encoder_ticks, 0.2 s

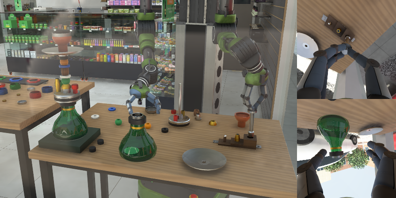R joints -38 -11 75 -91 -32 -3, 467 36 835, 60 65 -47, -74 68 0, 101, tips 0 -60 145, 12 58 146, -12 58 146. L joints 33 -13 105 -38 -102 -79, 279 428 878, 1 -1 -100, -75 66 -1, 4, tips 0 10 144, 12 -10 145, -12 -12 146. Torso joints 757. Base. Camera 1451 727 1277, -79 -54 -31, -56 83 0
1612,1922,2904,1007,1684,2008,101,0,-60,145,12,58,146,-12,58,146,2425,1902,3247,1611,889,1148,4,0,10,144,12,-10,145,-12,-12,146,757,0,0,2048

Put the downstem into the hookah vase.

1612,1922,2903,1008,1685,2008,101,0,-60,145,12,58,147,-12,57,146,2414,1948,3254,1662,806,1212,0,0,-4,138,12,0,141,-12,1,141,757,0,0,2048
